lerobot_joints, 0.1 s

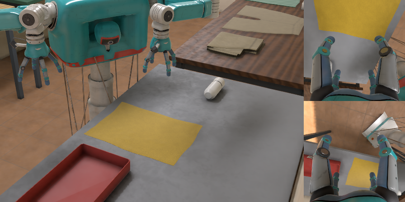R joints 40 95 -19 132 -73 98 143, 306 -374 239, 0 0 -100, 0 100 0, 126, tips 0 -73 123, 72 0 123, 0 72 123, -72 0 123. L joints 91 37 -68 101 -84 95 -11, 418 69 213, 0 0 -100, -6 -100 0, 119, tips 0 67 124, 66 0 125, 0 -66 125, -66 0 125. Torso joints 435. Base. Camera 1553 -705 849, -73 47 -50, 54 84 2
{"right_j1.pos": 39.8, "right_j2.pos": 94.7, "right_j3.pos": -18.9, "right_j4.pos": 132.0, "right_j5.pos": -72.6, "right_j6.pos": 98.0, "right_j7.pos": 142.5, "right_grip.pos": 100, "right_thumb_x.pos": 0.0, "right_thumb_y.pos": -72.5, "right_thumb_z.pos": 123.2, "right_index_x.pos": 72.4, "right_index_y.pos": 0.0, "right_index_z.pos": 123.3, "right_middle_x.pos": 0.0, "right_middle_y.pos": 72.4, "right_middle_z.pos": 123.3, "right_ring_x.pos": -72.4, "right_ring_y.pos": 0.0, "right_ring_z.pos": 123.3, "left_j1.pos": 90.5, "left_j2.pos": 37.0, "left_j3.pos": -67.7, "left_j4.pos": 100.6, "left_j5.pos": -84.4, "left_j6.pos": 94.7, "left_j7.pos": -11.1, "left_grip.pos": 95, "left_thumb_x.pos": 0.0, "left_thumb_y.pos": 67.1, "left_thumb_z.pos": 124.4, "left_index_x.pos": 65.6, "left_index_y.pos": 0.0, "left_index_z.pos": 124.9, "left_middle_x.pos": 0.0, "left_middle_y.pos": -65.6, "left_middle_z.pos": 124.9, "left_ring_x.pos": -65.6, "left_ring_y.pos": 0.0, "left_ring_z.pos": 124.9, "t1.pos": 434.9, "forward.pos": 0.0, "left.pos": 0.0, "turn_left.pos": 0.0}

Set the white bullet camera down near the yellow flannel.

{"right_j1.pos": 40.0, "right_j2.pos": 94.5, "right_j3.pos": -19.0, "right_j4.pos": 132.0, "right_j5.pos": -72.7, "right_j6.pos": 98.1, "right_j7.pos": 142.7, "right_grip.pos": 100, "right_thumb_x.pos": 0.0, "right_thumb_y.pos": -72.5, "right_thumb_z.pos": 123.2, "right_index_x.pos": 72.3, "right_index_y.pos": 0.0, "right_index_z.pos": 123.3, "right_middle_x.pos": 0.0, "right_middle_y.pos": 72.3, "right_middle_z.pos": 123.3, "right_ring_x.pos": -72.3, "right_ring_y.pos": 0.0, "right_ring_z.pos": 123.3, "left_j1.pos": 85.5, "left_j2.pos": 47.1, "left_j3.pos": -67.0, "left_j4.pos": 108.3, "left_j5.pos": -85.1, "left_j6.pos": 93.7, "left_j7.pos": -17.2, "left_grip.pos": 80, "left_thumb_x.pos": 0.0, "left_thumb_y.pos": 66.1, "left_thumb_z.pos": 124.4, "left_index_x.pos": 62.6, "left_index_y.pos": 0.0, "left_index_z.pos": 124.9, "left_middle_x.pos": 0.0, "left_middle_y.pos": -62.6, "left_middle_z.pos": 124.9, "left_ring_x.pos": -62.6, "left_ring_y.pos": 0.0, "left_ring_z.pos": 124.9, "t1.pos": 434.9, "forward.pos": 0.4, "left.pos": 0.0, "turn_left.pos": 0.0}
